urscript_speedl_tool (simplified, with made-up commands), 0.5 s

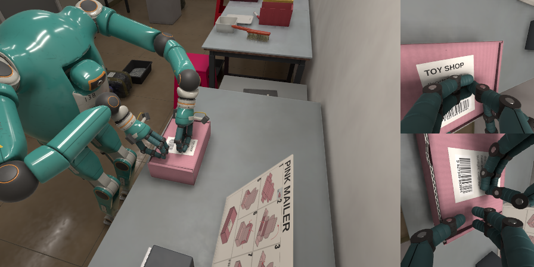R -158 633 543, 56 82 -15, 79 -58 -21, 10, tips 0 -11 144, 12 15 147, -12 15 146. L -88 639 574, -16 88 -45, -30 -48 -82, 0, tips 0 8 144, 12 1 143, -12 1 143. Base. Camera 726, -2 70 71, 100 3 0

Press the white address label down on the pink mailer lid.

right: speedl(in_tool([0.000, 0.000, 0.000, 0.00, 0.00, 0.00]), a=5)
right: rq_move(186)
right: set_thumb([0.000, -0.010, 0.000])
right: set_index([0.000, 0.000, 0.000])
right: set_middle([0.000, 0.000, 0.000])
left: speedl(in_tool([-0.002, -0.064, -0.034, 0.00, 0.01, -0.01]), a=5)
left: rq_move(255)
left: set_thumb([0.000, 0.003, 0.000])
left: set_index([0.000, -0.002, 0.000])
left: set_middle([0.000, -0.002, 0.000])
set_base([0.000, 0.000, 0.000])
